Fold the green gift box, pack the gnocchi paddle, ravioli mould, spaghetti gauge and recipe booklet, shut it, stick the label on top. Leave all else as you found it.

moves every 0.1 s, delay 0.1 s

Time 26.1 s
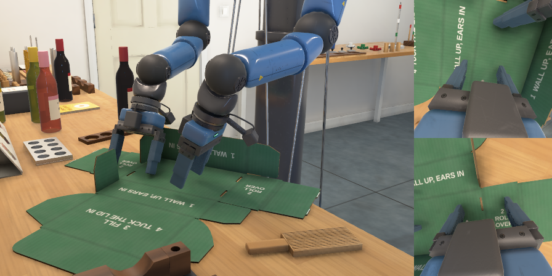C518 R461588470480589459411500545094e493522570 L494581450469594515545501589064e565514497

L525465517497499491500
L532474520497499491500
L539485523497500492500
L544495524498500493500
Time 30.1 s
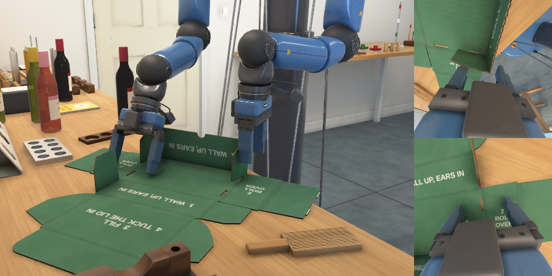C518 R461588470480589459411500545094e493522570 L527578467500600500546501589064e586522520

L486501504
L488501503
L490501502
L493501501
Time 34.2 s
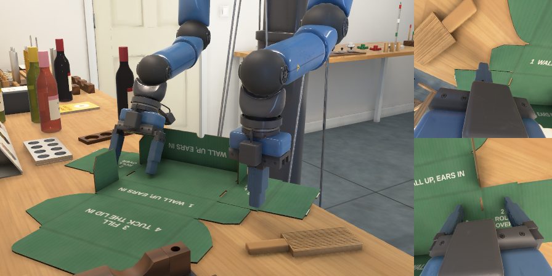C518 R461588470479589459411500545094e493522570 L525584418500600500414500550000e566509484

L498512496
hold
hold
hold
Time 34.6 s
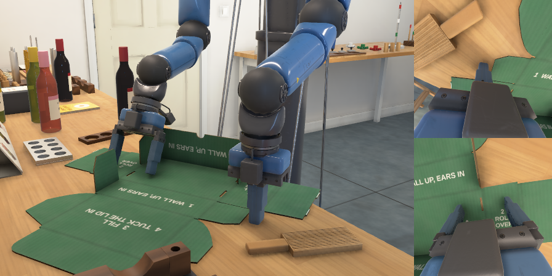C518 R461588470479589459411500545094e493522570 L525590416500600500411500545000e564506480

hold
L492503500
L486503502
L486503503500501500500
L489502503
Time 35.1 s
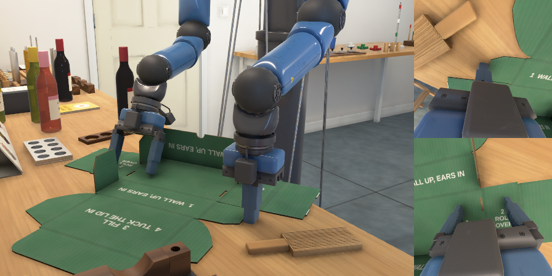C518 R461588470479589459411500545094e493522570 L522590417500600500411500546000e563506480

L492500502
L492496502
L492493502
L491492503
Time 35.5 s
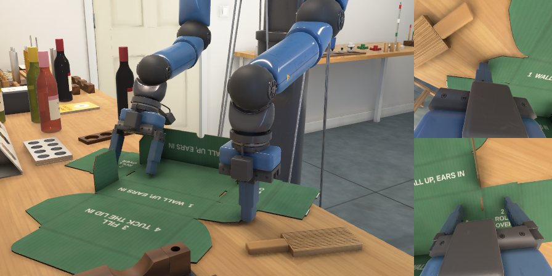C518 R461588470479589459411500545094e494522570 L522588417501600499411501546000e562506481

L491492503
L491493504
L490494504
L491496504
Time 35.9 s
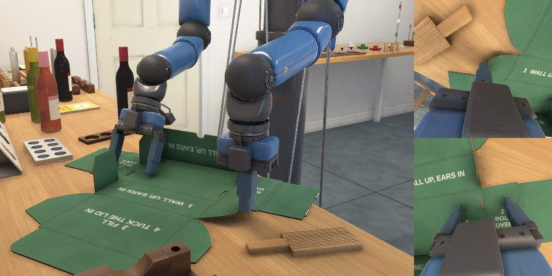C518 R461588470479589459411500545094e493522570 L521584417501600499411502546000e562507482

L497501501
L503508498
L505517497
L504522497
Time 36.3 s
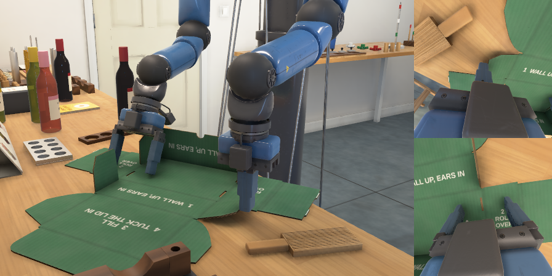C518 R461588470479589459411500545094e493522570 L521585417500600499411501546000e563507482

L499515499
L494505501
L492501502
L492500502
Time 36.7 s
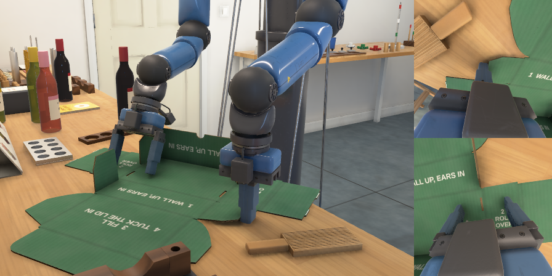C518 R461588470479589459411500545094e493522570 L522590417500600499411500546000e562506480

L493497502
L493495502
L492492503
L490489504
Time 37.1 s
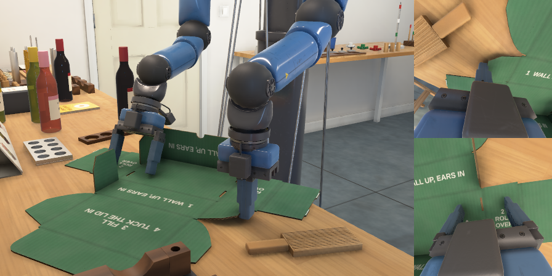C518 R461588470479589459411500545094e493522570 L521587417501600499411501546000e562506481

L488487505
L485486506
L482487508
L479490509
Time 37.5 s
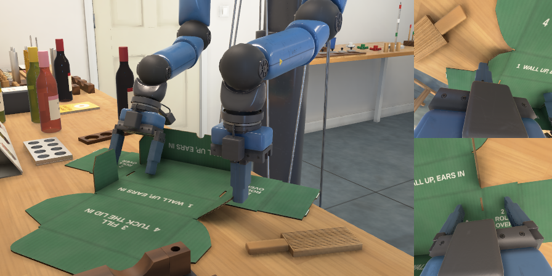C518 R461588470479589459411500545094e493522570 L517580419501600499411501546000e562507483

L476497511
L475502511
L476502510
L478502509
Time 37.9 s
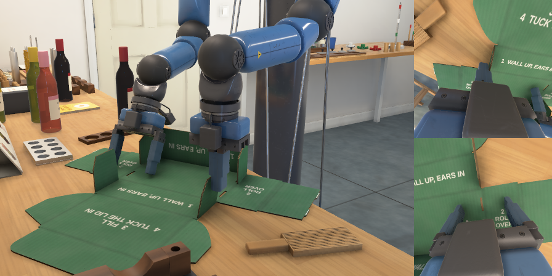C518 R461588470479589459411500545094e493522570 L507577424500600500411500546000e558506485

L479506508
L480510508
L483514506
L485518505
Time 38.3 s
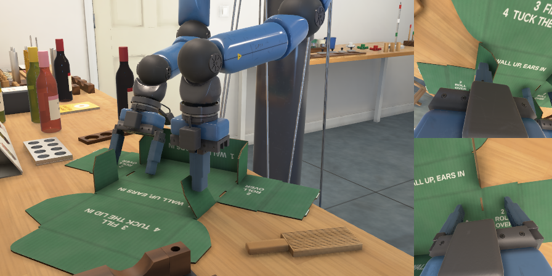C518 R461588470479589459411500545094e493522570 L499580429500600500411500546000e553504485

L489519503
L493517501
L496512500
L498505499
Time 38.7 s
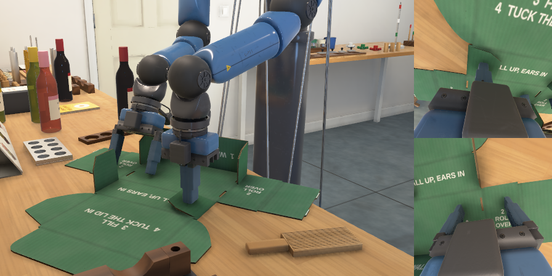C518 R461588470479589459411500545094e493522570 L496587430500600500411500546000e549500483

L502493497
L506480494
L506470490
L504467486500500500500
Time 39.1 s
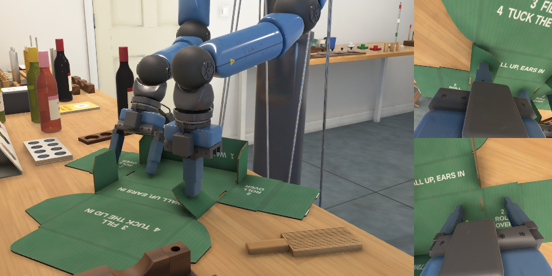C518 R461588470479589459411500545094e493522570 L497581429500600500411500546000e551502484

L501473479495500502500
L499483474491500505500
L498494474488500506500
L497503474486500506500
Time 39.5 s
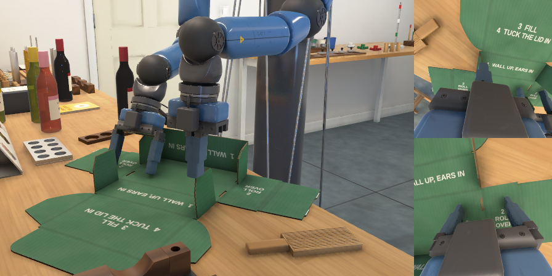C518 R461588470479589459411500545094e493522570 L498570420494599490411499546000e554504484

L496510474486500507500
L497516477488500507500
L498524486492500504500
L499528495
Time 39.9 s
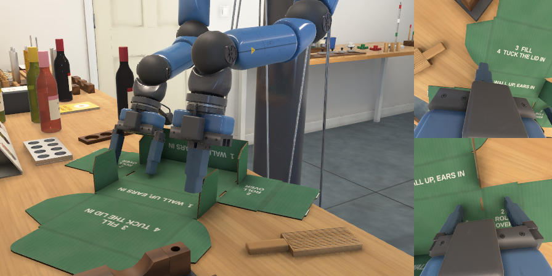C518 R461588470479589459411500545094e493522570 L497575411484594471411499546000e558507487

L498519498
L498507499
L499502499
hold
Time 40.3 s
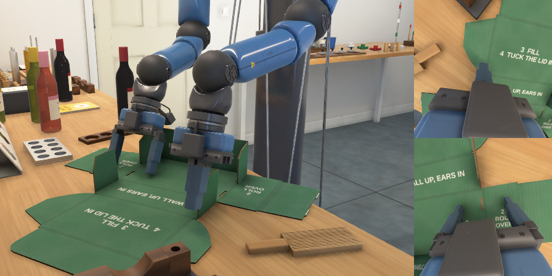C518 R461588470479589459411500545094e493522570 L497581411484594470411500546000e557507486

hold
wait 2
L499503498500500500500
hold
L499503499
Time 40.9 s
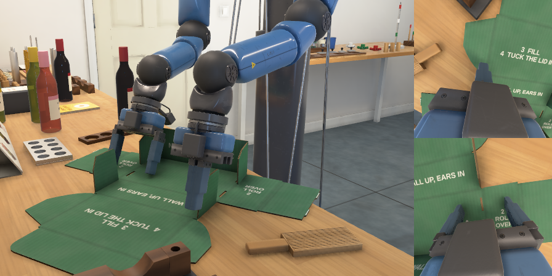C518 R461588470479589459411500545094e493522570 L497581411484594469411500546000e557507486

hold
hold
L501502502
L503501507
L503499507
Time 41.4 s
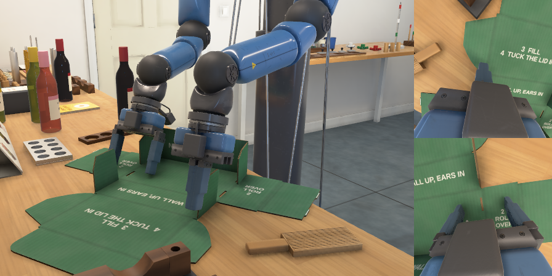C518 R461588470479589459411500545094e493522570 L498581411484594469411500546000e558508487

L502496505
L502495506
L503492507
L505490510
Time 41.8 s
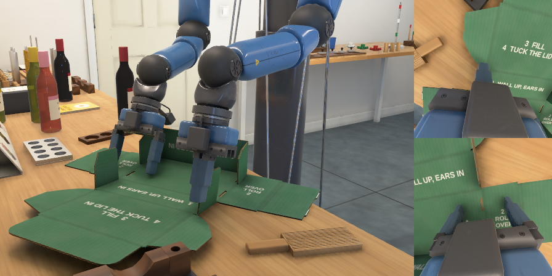C518 R461588470479589459411500545094e493522570 L499579414484594469411500546000e561510491

L507488513
L508489516
L509491519
L512495523
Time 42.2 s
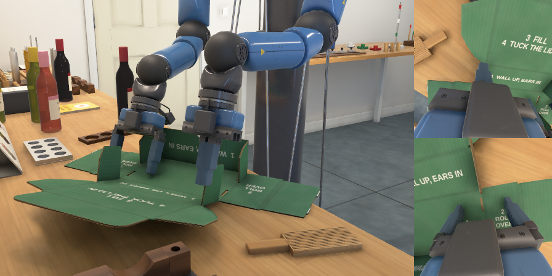C518 R461588470480589459410500544094e493522570 L502573420483593468411500546000e565514497

L513498526
L513503526
L513508524
L512512522
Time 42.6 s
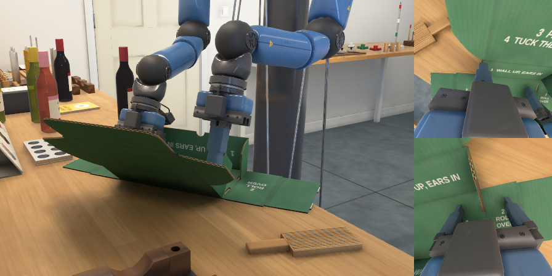C518 R461588470480589458410500543094e493522570 L507569429483593468411500546000e572518505

R499515502501501500460 L510515519
R499515502501501500460 L508517514
R499514502501501500460 L506519509
R499509502 L504519504
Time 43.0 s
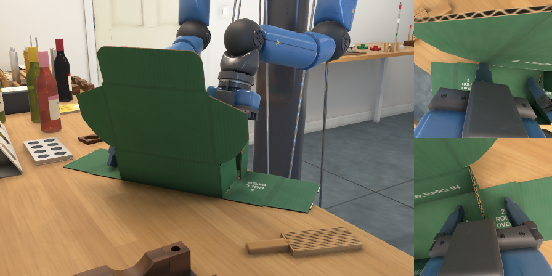C518 R461588470480588458410500543094e493522569 L511568437482593468411499546000e577520511

R499505502
R499504501501501500460
R500504500500501500460
R500504499500500500460
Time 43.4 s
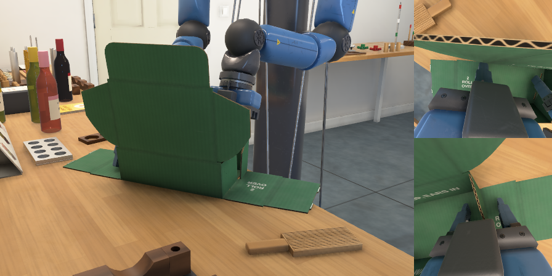C518 R461587471480589459410500544056e493522570 L511569438483593468411499546000e578520512

R500504499500500500460
R500504500500500500460
R500504500500500500463
hold
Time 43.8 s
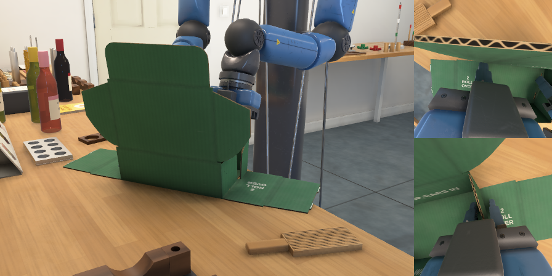C518 R461587471480589459410500544023e493522570 L511569438483593468411500546000e578520512

hold
R498504500
hold
hold
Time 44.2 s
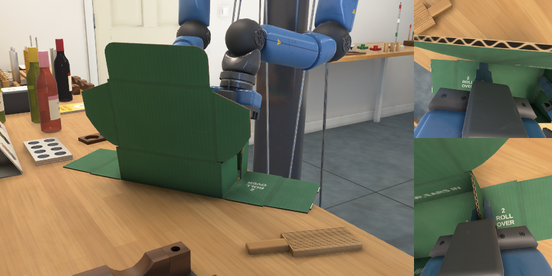C518 R461587471480589459410500543007e493522570 L511569438483593468411499546000e578520512

L502502499
L502490499502499499500
L501493496500496500500
L502504497500494500500
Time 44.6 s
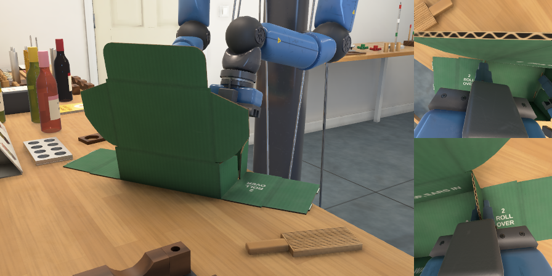C518 R461587470480589460410500544007e494522570 L512567438484594470411499546000e578520512

L503511501500496499500
R499505501500501500540 L502511503
R499505501500501500540 L500508502
R500505501500500500540 L501508502
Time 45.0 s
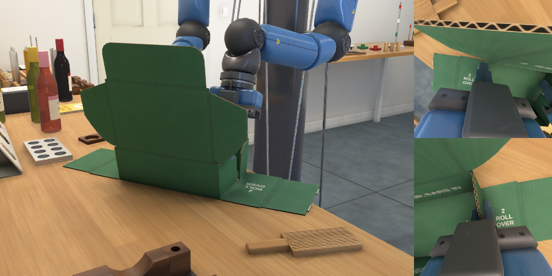C518 R461587470480589459410500544007e493522570 L513569438486594468409500541000e578520512

R500504501500500500540
R499504501500500500540
R499504501500500500540
R500504500500501500540
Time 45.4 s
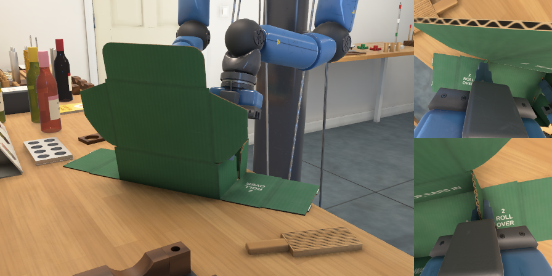C518 R461587470480589459410500544007e494522570 L513569438486594468409500540000e578520512

R500504500500501500540
R500504501500500500531
R500504501
hold
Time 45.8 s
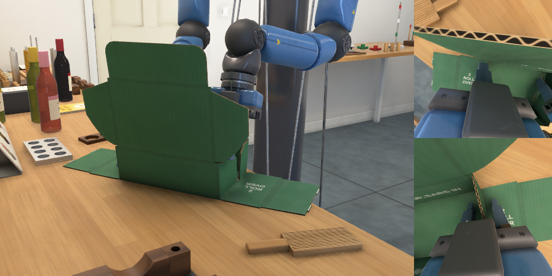C518 R461587470480589459410500545047e493522570 L513569438486594468409500541000e578520512

hold
R500505501
R500508501
R500512501 L500507500
R500513501 L501510503
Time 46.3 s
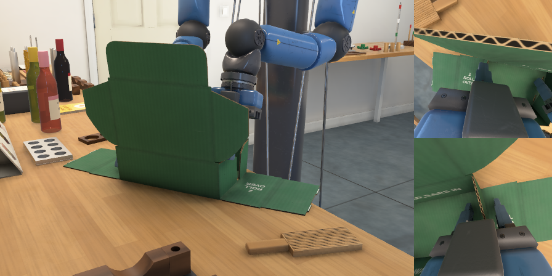C518 R461588470480589459410500544050e493522570 L513569438486594468409500541000e578520512

R500513501500500500460 L502513506
R500513501500500500460 L503513506
R500512501500500500460 L502512504
R500508501 L502512504
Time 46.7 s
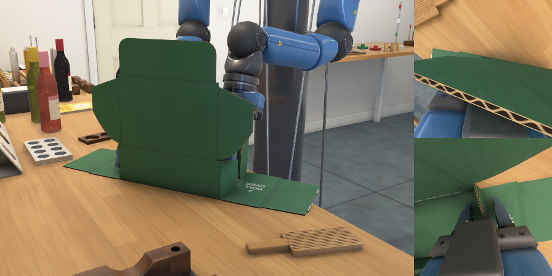C518 R461588470480589459410500544050e493522569 L514570441485594468409500540000e580521514

R500505501500500500460
R499504501500500500468
R500504501
hold
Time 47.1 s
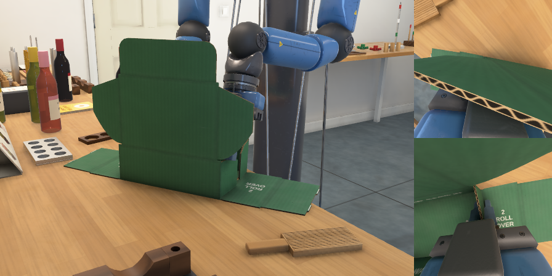C518 R460587470480589459410500544008e493522570 L514570441485593467409500540000e581521515

hold
hold
hold
hold
R500507499 L498501499502502499500
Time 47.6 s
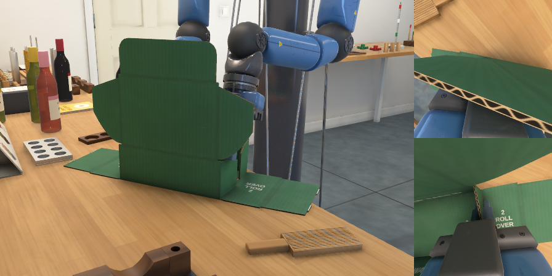C518 R460587470481589459410500543007e493522570 L514570441485593467409500540000e581521515

R499509498 L498491496502503499500
R499510498 L512486493502502499500
L530489492503501498500
L539501491507501497500
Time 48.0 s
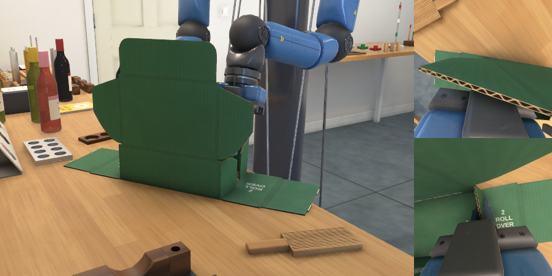C518 R461587470481589459410500543007e493522570 L516566440485594469410500543000e580521514

L542511490511500495500
L543517489513500493500
L542518489513500493500
L540519489512500494500
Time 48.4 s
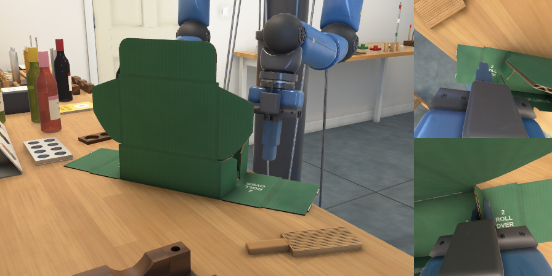C518 R461587470480589459410500543007e493522570 L535569437492598484410500543000e583521512

L539522489510500495500
L535526488507500496500
L529531488504500497500
L518532490
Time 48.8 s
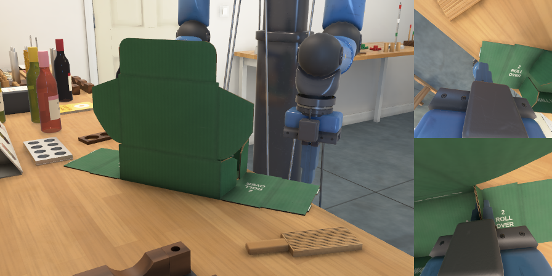C518 R461587470480589459410500543007e493522570 L553579432499600499410499544000e583520506

L508529494
L502518497
hold
hold
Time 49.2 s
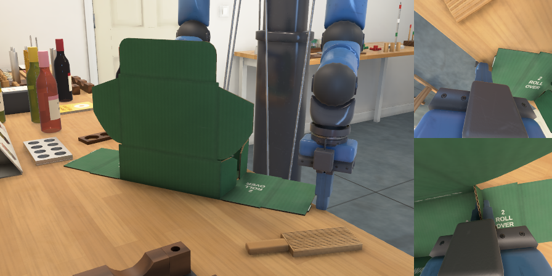C518 R461587470480589459410500543007e493522569 L558590430500600500410500544000e583519504

hold
hold
L495505500
L491505501
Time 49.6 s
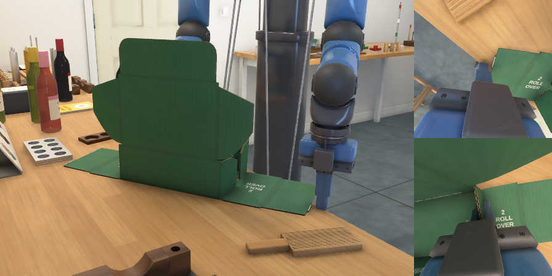C518 R461587470480589459410500543007e493522569 L558590430500600500410500544000e583519504

L488505502
L488504502
L490501502
L493496501
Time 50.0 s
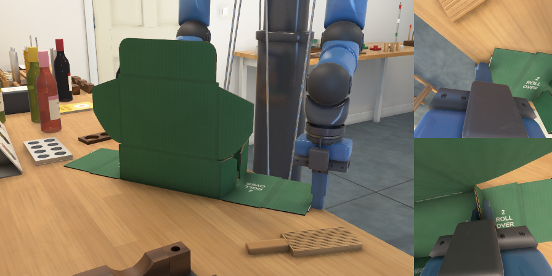C518 R461587470480589459410500544007e493522569 L556590430501600500410501544000e583519504

L493491501
L492487503
R499510499 L490486504
L489485506
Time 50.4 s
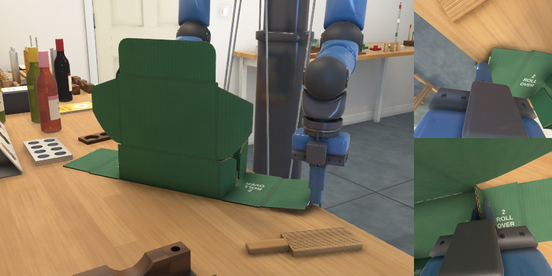C518 R460588470480589459411500545007e493522569 L555586431501600499410501543000e583520505

L487485508
L484487510
L482489513
L479491516
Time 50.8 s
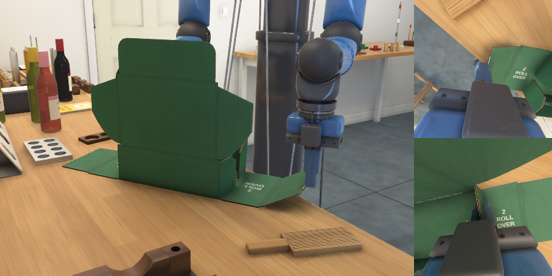C518 R460588470480589459410500545007e493522569 L552578433501600498409502542000e583520507

L475495518
L471500521
L468507525
L469513526
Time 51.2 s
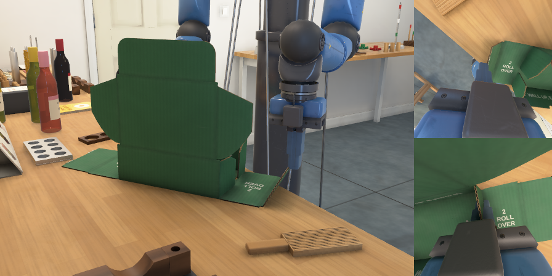C518 R460588470479589459411500545007e493522569 L544571437500600496409502542000e582520508

L478509514
L491505506
L504513499
L511520494
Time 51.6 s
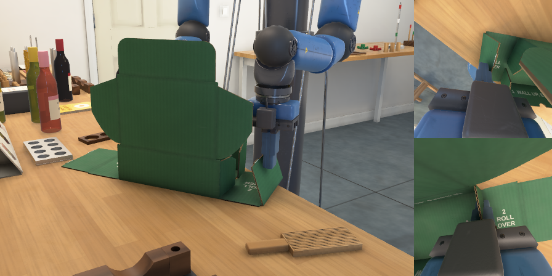C518 R460588470480589459411500545007e493522569 L535575445500600499410501543000e580520511

L513525492
L511527493
L506524495
L500519497
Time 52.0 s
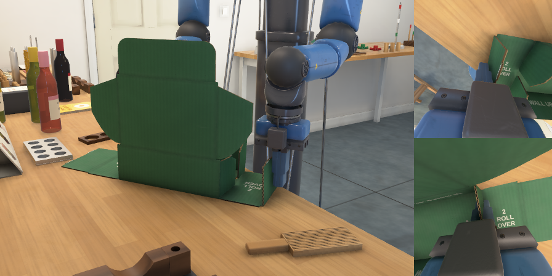C518 R460588470480589459411500545007e493522569 L540586443500600500410500543000e582521511

L495511500
L493504502500500501500
L493501502502500504500
L494497501504500508500
